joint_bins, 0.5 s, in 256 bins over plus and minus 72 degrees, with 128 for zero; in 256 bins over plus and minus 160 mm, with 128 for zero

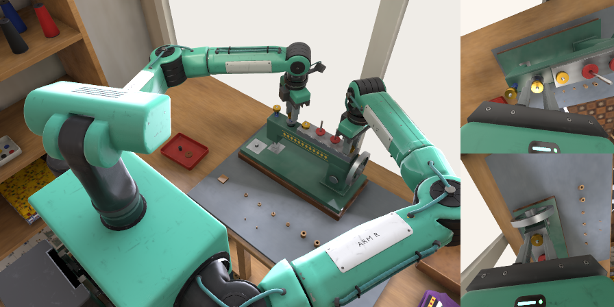R joints 100 26 -103 79 -80 83 150, 684 -132 255, 1 0 -100, -99 14 0, 25. L joints 90 20 -86 76 89 -95 -151, 681 78 265, -1 1 -100, -45 -89 0, 24. Torso joints 736. Base. Camera -33 -382 1068, 44 47 -76, 68 -73 -6

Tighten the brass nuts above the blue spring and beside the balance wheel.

128 128 128 128 128 128 128 82 128 128 128 128 128 128 127 88 128 128 128 128
